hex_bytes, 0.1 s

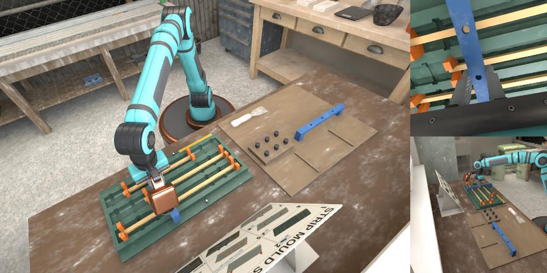R -216 616 360, 0 100 0, 84 0 54, 24. Base. Camera 695, -7 74 67, 100 9 0

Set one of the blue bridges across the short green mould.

7FF802835800800800FFF800800800
